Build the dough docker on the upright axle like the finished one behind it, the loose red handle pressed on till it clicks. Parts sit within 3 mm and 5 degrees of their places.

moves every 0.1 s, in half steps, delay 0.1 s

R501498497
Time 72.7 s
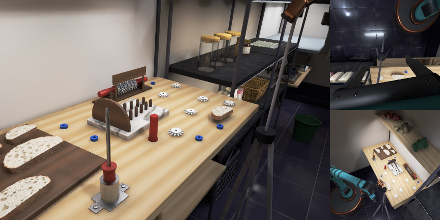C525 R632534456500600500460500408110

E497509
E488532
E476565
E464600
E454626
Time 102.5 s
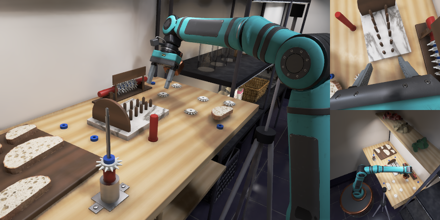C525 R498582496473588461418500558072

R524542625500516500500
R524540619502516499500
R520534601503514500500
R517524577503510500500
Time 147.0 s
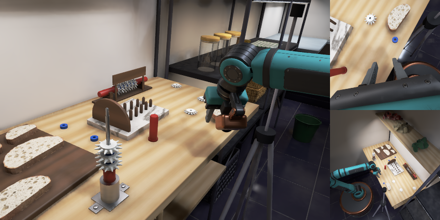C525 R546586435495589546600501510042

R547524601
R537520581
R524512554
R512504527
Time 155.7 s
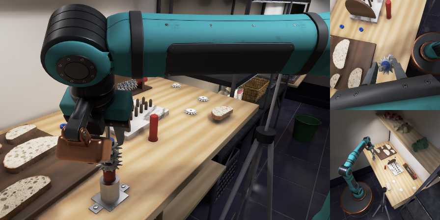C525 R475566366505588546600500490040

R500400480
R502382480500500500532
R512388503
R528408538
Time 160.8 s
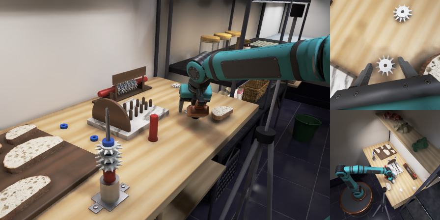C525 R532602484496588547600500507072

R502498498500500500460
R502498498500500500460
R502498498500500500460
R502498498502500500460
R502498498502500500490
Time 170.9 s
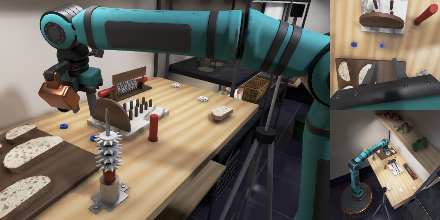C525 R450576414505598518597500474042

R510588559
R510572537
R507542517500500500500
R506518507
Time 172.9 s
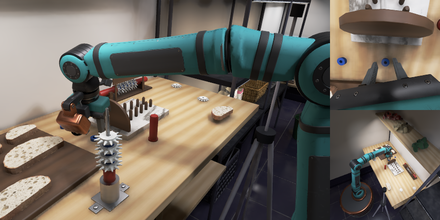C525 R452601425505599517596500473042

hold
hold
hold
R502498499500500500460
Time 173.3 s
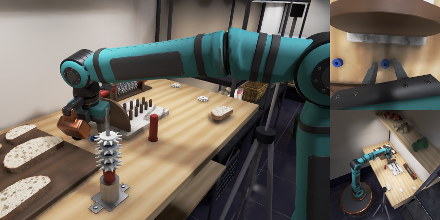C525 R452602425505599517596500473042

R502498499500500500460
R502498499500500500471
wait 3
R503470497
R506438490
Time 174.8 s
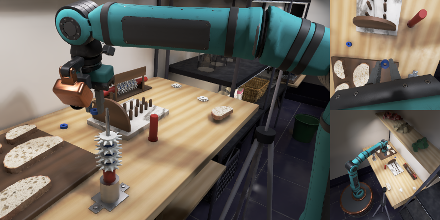C525 R458569408503598517598500479023

R540404404500492500500
R544412398500490498500
R545422390498490498500
R547432387498492500500
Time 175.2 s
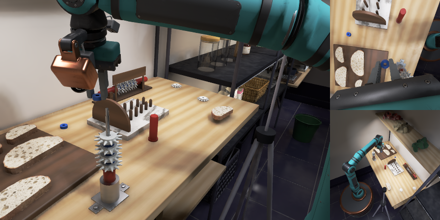C525 R465553392502598518599501484023

R545450390498494500500
R543466397498494500500
R534494417
R525514439
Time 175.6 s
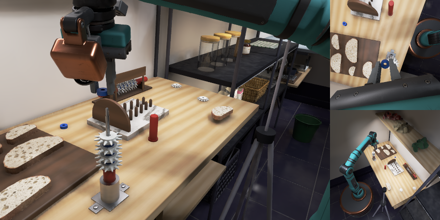C525 R472543373502598518599500489023

R516518466500498500500
hold
hold
hold
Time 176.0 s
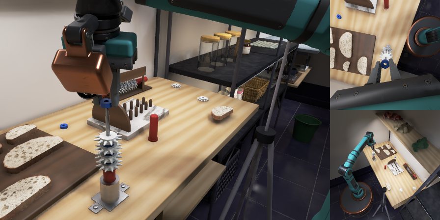C525 R475545364502598518600500490023

hold
hold
R502498502
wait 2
R502500502
R504504502
R504508502
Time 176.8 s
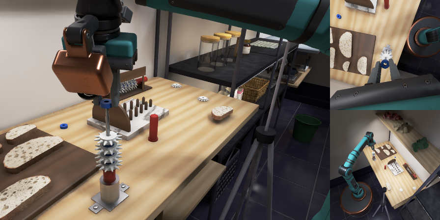C525 R475546365502598518600500490023

R504510500
R502512500
R502512500
R502510502
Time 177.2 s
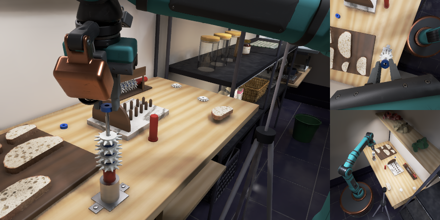C525 R475548365502598518600500490023

R502510502
R502510500
R502510500
R504508500
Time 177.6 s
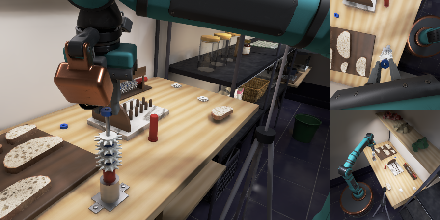C525 R475550365502598518600500490023

hold
hold
hold
R502514500
R502532500
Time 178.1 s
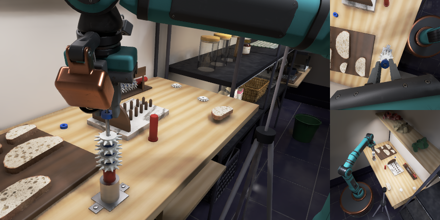C525 R475551365502598518600500490023

R502546500
R502546500
R502536500
R502524500
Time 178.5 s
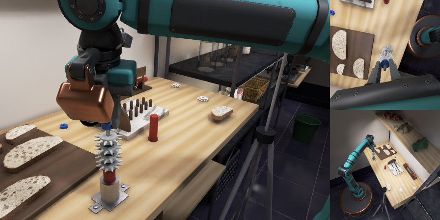C525 R475558365502598518600500490023

R502512502
R502504502500500500517
hold
hold
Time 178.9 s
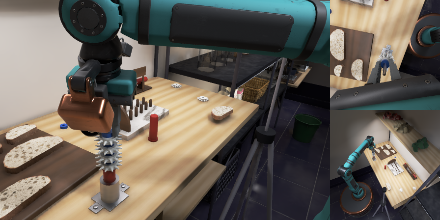C525 R475561365502598518600500490028

hold
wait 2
R501492474
R501484454500500500532
R515472466502502500500
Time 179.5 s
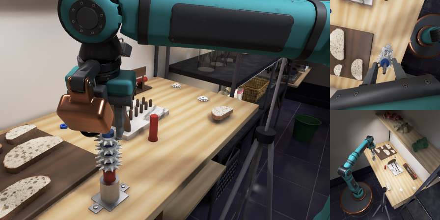C525 R475561363502598518600500490040

R531462505504504500500
R546458558504506500500
R555460595504506500500
R556466616506506499500
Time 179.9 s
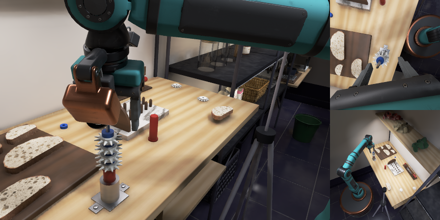C525 R480555365502598520599500488072

R556470622506506499500
R557476621508506499500
R558480623508508499500
R558488623508508499500
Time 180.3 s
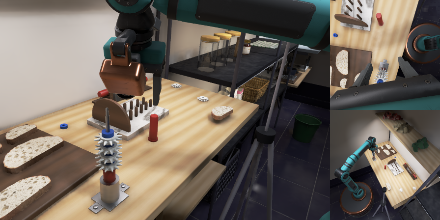C525 R489551386503597522599500484072

R557496624508506499500
R557506624508506499500
R558514623508506499500
R557522621508506498500
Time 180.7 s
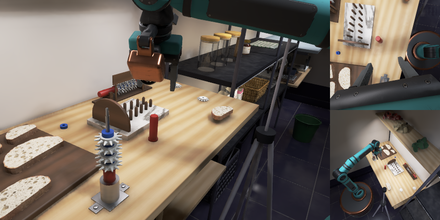C525 R499550407505596526598500480072

R556530621508506498500
R556536619508506498500
R555540617508506498500
R554542617510506498500
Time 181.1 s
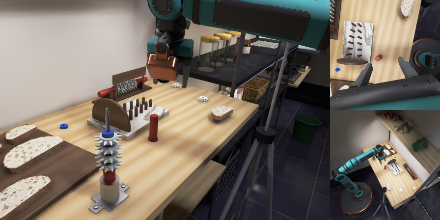C525 R509557430507595529597500476072

R553542617510508498500
R554544616508508498500
R556544616508506498500
R555544615508506498500
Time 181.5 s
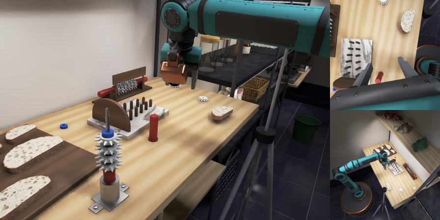C525 R519564450509594533596500472072

R554544615508506498500
R553544616508506498500
R553544617508506498500
R554544617508506498500
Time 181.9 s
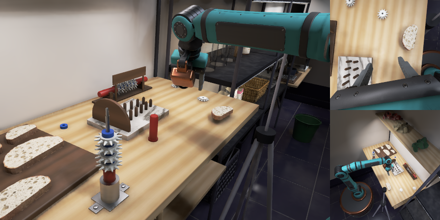C525 R528572470512593536595500469072

R553544617508506497500
R554544615508506497500
R553544615508506497500
R554544614508506497500
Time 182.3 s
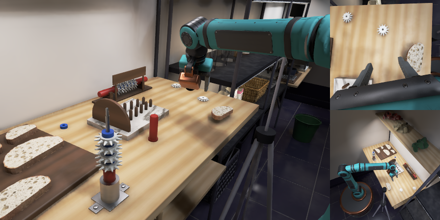C525 R537580491514591539594500465072

R553544615508506497500
R553542612507506497500
R551540609507506497500
R543534591506506498500
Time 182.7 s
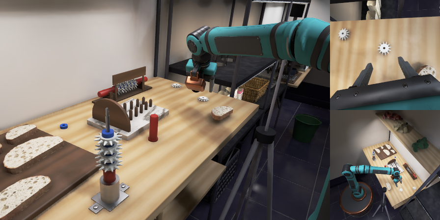C525 R545587508517590541593500462072

R533526571506504498500
R519514540
hold
hold
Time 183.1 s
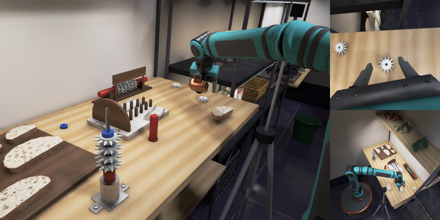C525 R550592520519588543592500460072

hold
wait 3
R498496496
hold
hold
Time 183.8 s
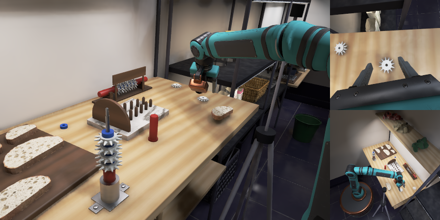C525 R550591520519588543592500460072

hold
R500514496
R500532496
R500546496
R501546497
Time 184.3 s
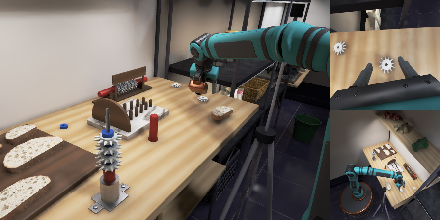C525 R550595520519588543592500460072

R503538497
R501524497
R501512497
hold
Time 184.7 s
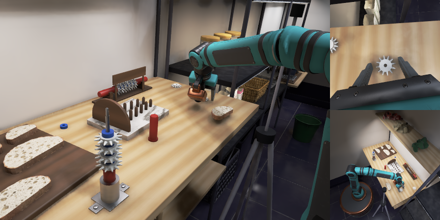C525 R550601520519588543592500460072

hold
hold
R501496497500500500460
R501496497500500500460
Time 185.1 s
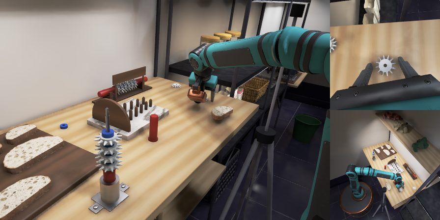C525 R550602519519588543592500460072

R501496497500500500460
R501496497500500500490
R501496497500500500490
R501498497500500500490
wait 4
R499470492
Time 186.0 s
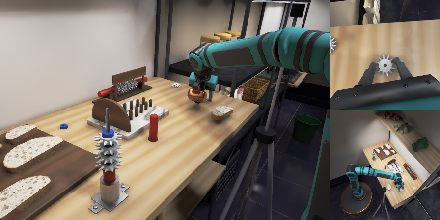C525 R550602519519588543592500460055

R493442483
R480420454501498502500
R466420426501496502500
R455432400500494500500
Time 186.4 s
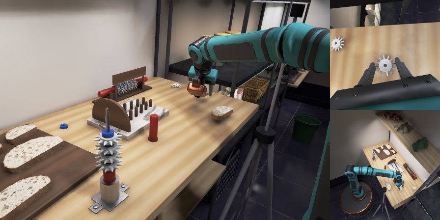C525 R548593515518588543592500461055

R448444387500492500500
R445454382500492500500
R444456380500492500500
R443456378498494501500
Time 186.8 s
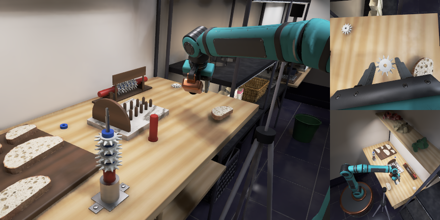C525 R537583494516588545594500465055

R443456380498492501500
R444456380498492501500
R443456380500492500500
R443456380500494500500
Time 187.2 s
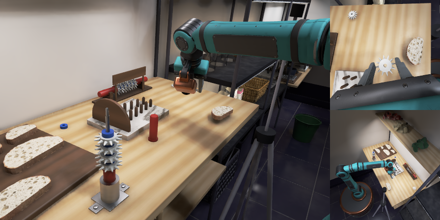C525 R529576476515588545595500469055

R443456380500494500500
R444456379498492501500
R445456379498492501500
R445456381498492501500
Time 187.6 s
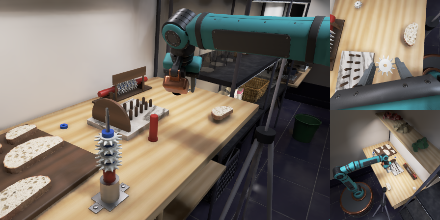C525 R519569455513588546596500473055

R443458381498494501500
R442456381499492502500
R443456380499492502500
R444456380500492500500
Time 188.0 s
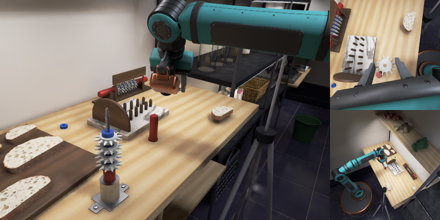C525 R509561435511588546597500477055

R444458381500494500500
R442456382500494500500
R443456381498492500500
R443456379498492500500
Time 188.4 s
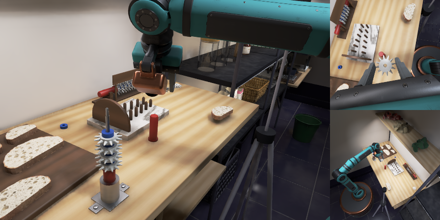C525 R499554414509588547598500481055

R443458380498492500500
R443458380498494500500
R443458382498494500500
R444460381500494500500
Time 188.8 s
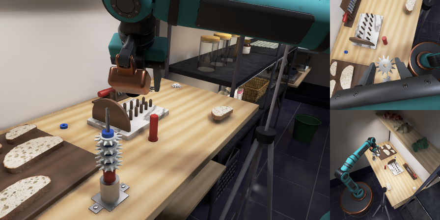C525 R488546391506588547599500486055

R443464385500492500500
R450480396
R459498412
R468514431
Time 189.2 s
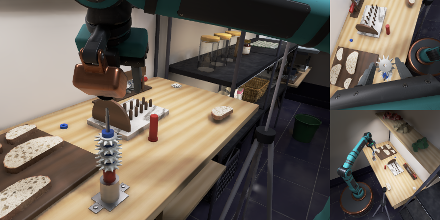C525 R480542374505588547599500489055

R474520446
R484516467
hold
hold
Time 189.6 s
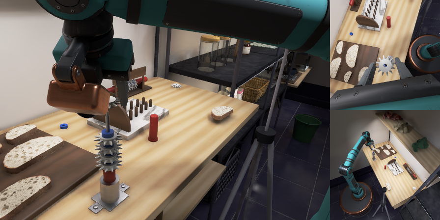C525 R475545365505588547599500489055

hold
hold
R502498500500498500500
R504500500
R504504502
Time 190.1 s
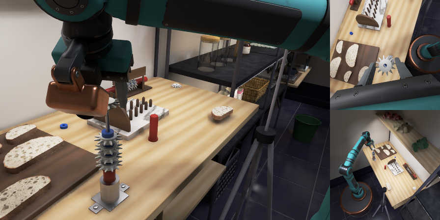C525 R475545365505588547599500490055

R504508502
R502510502
R502512502
R502510502
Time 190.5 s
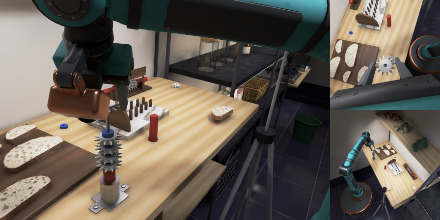C525 R475547365505588547600500490055

R502510502
R502510500
R502510500
R504510500
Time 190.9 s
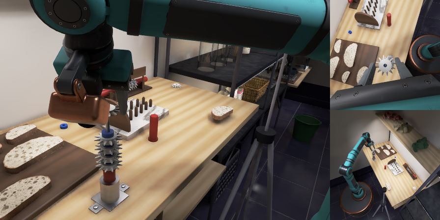C525 R475549365505588547600500490055

R504508500
hold
R502498502
hold
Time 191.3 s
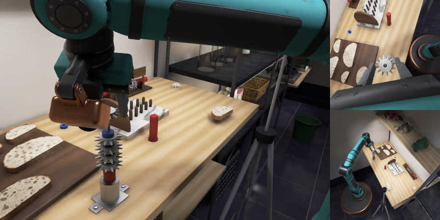C525 R475550365505588547600500490055

R502498502
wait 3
R504496502
R504494504
hold
R504496502
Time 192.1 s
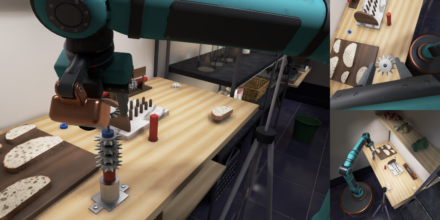C525 R475550366505588547600500490055

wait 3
R504498502
R504498504
hold
R504496504
hold
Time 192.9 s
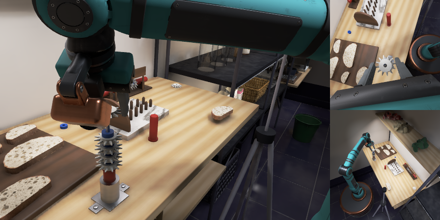C525 R476550366505588547600500490055

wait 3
R502500500
R502502500
R502504502
R504504502
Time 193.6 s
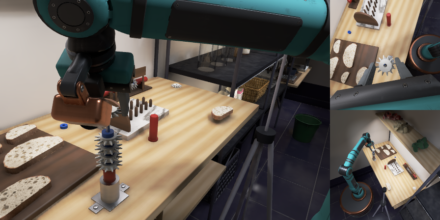C525 R476550366505588547600500490055

hold
R502498500
hold
hold
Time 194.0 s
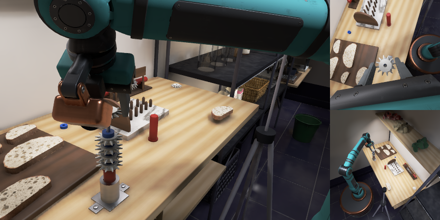C525 R476550366505588547600500490055

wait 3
R502496500
hold
R502494500
R502496500
hold
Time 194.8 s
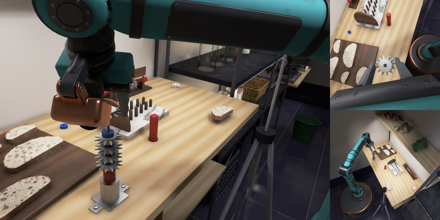C525 R476550366505588547600500490055

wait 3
R502500502
R502502502
R502504500
hold
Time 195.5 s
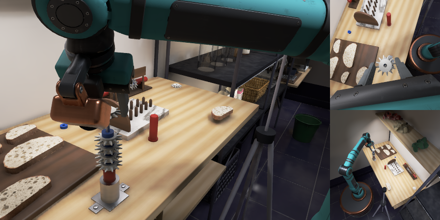C525 R476550366505588547600500490055

R504500500
hold
hold
R502520502
R502540502
